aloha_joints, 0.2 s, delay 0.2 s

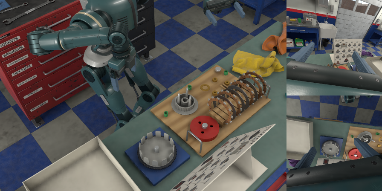R joints -7 118 26 105 -58 99 -155, 360 -389 1187, 0 0 -100, 0 100 0, 110. L joints 108 33 -89 94 57 -30 -133, 614 -8 1298, 75 -64 -17, -65 -76 -4, 110. Torso joints 414. Base. Camera 900 -1057 2032, -38 55 -74, 86 51 -6
[1.891, 0.570, -1.545, 1.644, 0.997, -0.525, -2.318, 1.00, -0.119, 2.056, 0.454, 1.824, -1.018, 1.724, -2.703, 1.00, 0.414, 0.000, 0.000, 0.000]

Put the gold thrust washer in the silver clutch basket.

[1.835, 0.407, -1.410, 1.478, 1.330, -1.003, -2.332, 1.00, -0.119, 2.056, 0.454, 1.825, -1.018, 1.724, -2.702, 1.00, 0.415, 0.000, 0.000, 0.000]
